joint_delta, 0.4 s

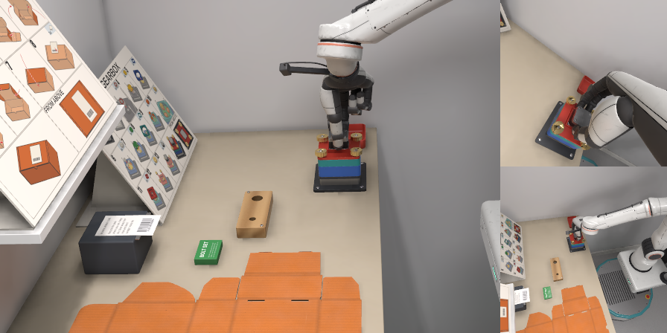R joints 16 0 121 -62 67 82, 474 -245 907, -1 0 -100, -3 -100 0, 36, tips 21 38 176, 33 95 178, 9 96 178, -15 61 80, -31 59 72. Torso joints 405. Base. Camera 423 1434 1677, 13 -89 -44, -99 -11 -9

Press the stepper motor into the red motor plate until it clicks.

R499499499502502496481t501507499i500496499m500496499r500500500l501500500 B500500500
